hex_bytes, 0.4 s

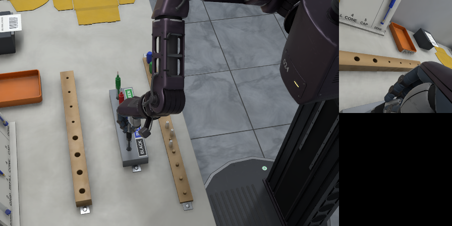R -41 1015 715, 0 100 0, -83 0 56, 2, tips 13 33 104, 20 46 105, 4 48 105, -8 36 47, -18 35 42. Base. Camera 1146, 5 80 60, 100 -6 0

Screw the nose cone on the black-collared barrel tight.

800800800800800800D057C16FE83C81C8A681F8138D4836800800800800800800800800800
